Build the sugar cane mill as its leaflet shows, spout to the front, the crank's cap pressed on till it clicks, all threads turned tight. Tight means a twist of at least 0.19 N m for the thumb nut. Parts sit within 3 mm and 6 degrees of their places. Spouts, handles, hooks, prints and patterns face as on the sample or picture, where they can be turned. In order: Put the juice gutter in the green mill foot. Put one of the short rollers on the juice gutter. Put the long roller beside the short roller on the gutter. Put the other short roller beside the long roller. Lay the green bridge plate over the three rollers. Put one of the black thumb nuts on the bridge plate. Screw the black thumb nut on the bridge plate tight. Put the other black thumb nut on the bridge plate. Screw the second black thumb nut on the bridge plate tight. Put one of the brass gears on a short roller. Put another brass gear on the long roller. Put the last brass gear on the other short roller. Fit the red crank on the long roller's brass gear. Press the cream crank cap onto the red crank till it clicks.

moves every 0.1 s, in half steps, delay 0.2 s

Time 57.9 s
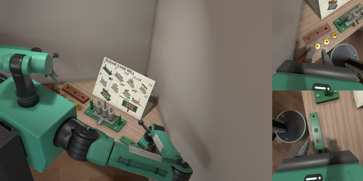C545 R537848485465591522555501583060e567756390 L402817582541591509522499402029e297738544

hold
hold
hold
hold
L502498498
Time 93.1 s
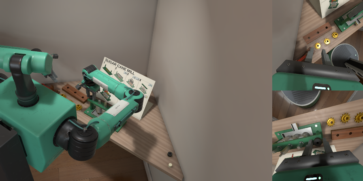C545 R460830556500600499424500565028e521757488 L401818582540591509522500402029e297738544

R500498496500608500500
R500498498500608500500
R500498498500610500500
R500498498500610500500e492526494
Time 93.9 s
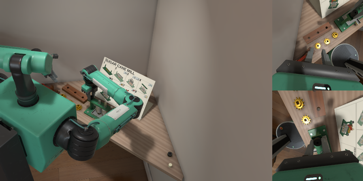C545 R460830555500600499572500569026e520765486 L401818582540591509522500402029e297737544

R502498498500610500500
R502496498500608500500
R502496498500608500500e486530493
R502496498500610500500
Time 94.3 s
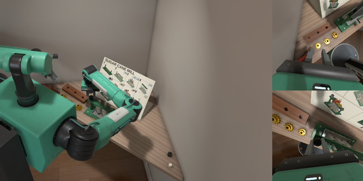C545 R460830555500600500600500493026e519770484 L401818582540591509522499402029e297737544

R502496498500610500500
R502496498500608500500
R504496498500606500500
R504496498500596500500
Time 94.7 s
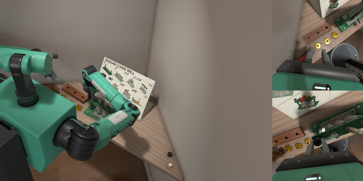C545 R459830555500600499562499422026e517776482 L401818582540591509522499402029e297738544

R504496498500578500500
R504496498500544500500
R504496498500514500500
hold
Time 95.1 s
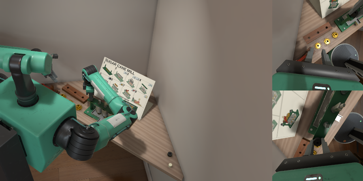C545 R459830556500600499502499400026e514782481 L401818582540591509522499402029e297738544

hold
R502498498
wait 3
R502498498502468500511
R504496498502434502500
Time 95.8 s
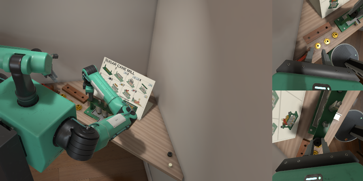C545 R459830556500600499499499400026e513782481 L401818582540591509522500402029e297738544

R504496496500412502500
R500498496500400500500
R498498496502394500500
R500498498502394500500
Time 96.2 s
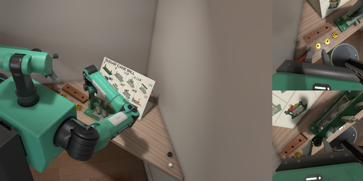C545 R460830556500600499549499413037e516778482 L402818582540591509522500402029e297738544

R502498498500394500500
R500498498500394500500
R500498496500394500500
R500496496500394500500
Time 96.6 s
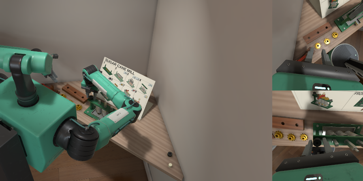C545 R460830556500600499597500476037e519772484 L401818582540591509522500402029e297738544

R500496498500396502500e502484506
R500498496500396502500
R500498498500394500500
R500498498500394500500
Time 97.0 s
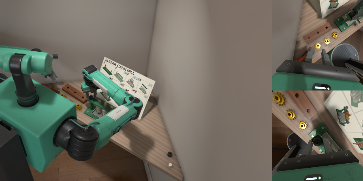C545 R460830556500600499585501553037e520767485 L401818582540591509522500402029e297738544

R500498496500394500500
R500498496502394500500
R500498498500394502500
R500498498500396502500
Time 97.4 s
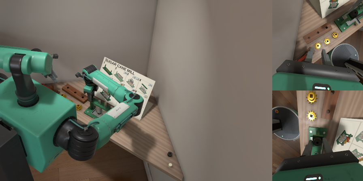C545 R460830556500600499519501598037e521762487 L401818582540591509522499402029e297738544

R500496498500396500500
R500498496500394500500
R500498498500394500500
R502498496500396500500
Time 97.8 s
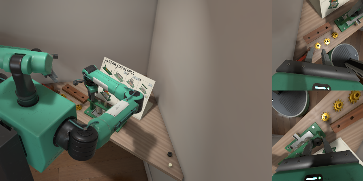C545 R460830556500600499442501582037e521758488 L401818582540591509522500402029e297738544

R500498496500408500500
R500498498500426500500
R500498498500456500500
hold
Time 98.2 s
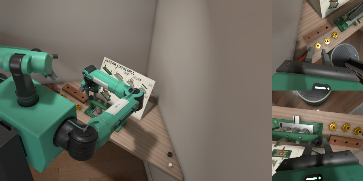C545 R460830556500600499402500522037e522755489 L401818582540591509522500402029e297738544

hold
hold
R500498496500530500463
R500498496500562500500e498516496
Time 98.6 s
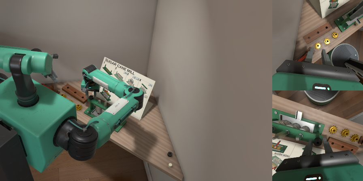C545 R460830556500600499400500509037e521754489 L401818582540591509522500402029e297738544

R500498498502584500500
R502498498502596500500
R502498498500600500500
R502498498500600500500
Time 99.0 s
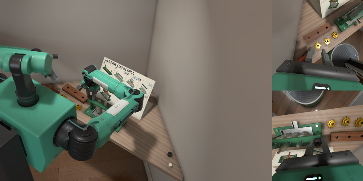C545 R460830556500600499417500556027e521756488 L401818582540591509522499402029e297738544

R502498498500600500500
R502496498500600500500
R502496498500602500500
R502496498500602500500
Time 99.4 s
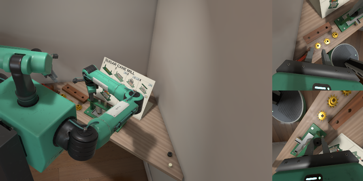C545 R460830556500600499479501598027e521759487 L401818582540591509522500402029e297738544

R502496498500600500500e492524496
R502496498500600500500
R502496498500602500500
R502496498500602500500
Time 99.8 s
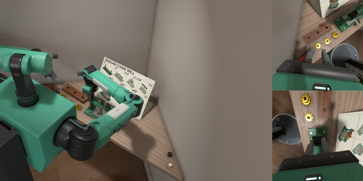C545 R460830556500600499553501585027e521763486 L401818582540591509522500402029e297738544

R502496498500600500500
R502496498500598500500
R502496498500588500500
R502496498500576500500
